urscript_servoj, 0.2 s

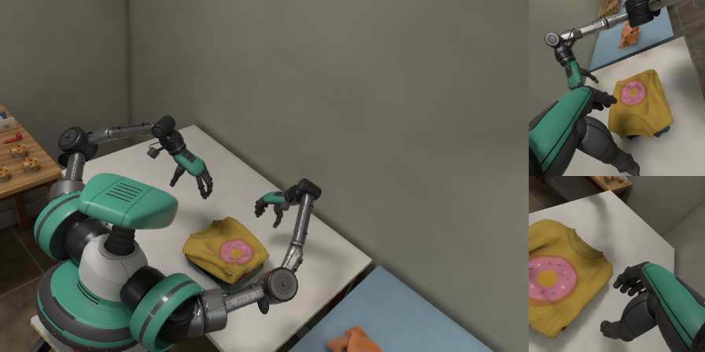R joints 101 31 -58 62 107 -97 -53, 607 -135 173, -6 1 -100, -1 100 1, 57, tips 15 11 125, 21 82 125, 4 83 125, -12 84 122, -28 86 110. L joints 124 52 -69 114 117 -79 1, 419 71 283, 0 -1 -100, -35 93 -1, 96, tips 15 13 123, 21 -104 125, 4 -106 126, -12 -107 122, -28 -103 103. Torso joints 142. Base. Camera -354 -625 1197, 69 39 -61, 60 -78 18
servoj([1.7628, 0.5383, -1.0204, 1.0815, 1.8606, -1.6887, -0.9335]) # right
rq_move(104) # right
set_thumb([0.015, 0.011, 0.125]) # right
set_index([0.021, 0.082, 0.125]) # right
set_middle([0.004, 0.083, 0.125]) # right
set_ring([-0.012, 0.084, 0.122]) # right
set_little([-0.028, 0.086, 0.110]) # right
servoj([2.1574, 0.9152, -1.2090, 1.9831, 2.0369, -1.3806, 0.0094]) # left
rq_move(0) # left
set_thumb([0.015, 0.013, 0.123]) # left
set_index([0.021, -0.104, 0.125]) # left
set_middle([0.004, -0.106, 0.126]) # left
set_ring([-0.012, -0.107, 0.122]) # left
set_little([-0.028, -0.103, 0.103]) # left
set_torso([0.142])
set_base([0.000, 0.000, 0.0000])

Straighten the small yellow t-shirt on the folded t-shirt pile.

servoj([1.7532, 0.4404, -1.0397, 0.9747, 1.8249, -1.6570, -0.9866]) # right
set_little([-0.028, 0.085, 0.109]) # right
set_thumb([0.015, 0.012, 0.123]) # left
set_index([0.021, -0.105, 0.125]) # left
set_middle([0.004, -0.106, 0.125]) # left
set_little([-0.028, -0.105, 0.102]) # left
set_base([0.000, 0.000, -0.0001])
